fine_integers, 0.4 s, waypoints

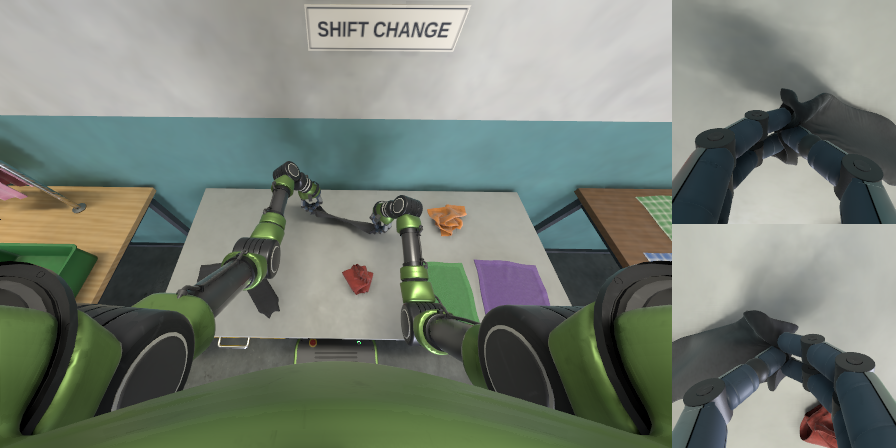R 560 -180 906, 1 0 -100, -71 -70 -1, 0, tips 0 -7 145, 12 4 147, -12 4 147. L 663 106 907, 0 0 -100, 15 -99 0, 0, tips 0 6 145, 12 -3 147, -12 -6 147. Base. Head 0 60. Camera 102 0 1735, 50 0 -87, 0 -100 0
55971,-18040,90629,-28944,12114,-73,0,0,-737,14520,1152,396,14658,-1151,390,14717,66253,10615,90663,-31294,-2307,-18,0,0,625,14496,1152,-323,14698,-1151,-572,14694,0,0,0,-7,10471

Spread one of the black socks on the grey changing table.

55928,-18059,95327,-28941,12118,-80,0,0,2561,12279,1152,-2150,13113,-1151,-2406,13017,66287,10588,95352,-31291,-2307,-24,0,0,-2603,12244,1152,2356,13012,-1151,2123,13105,-1,10,-2,-16,10471
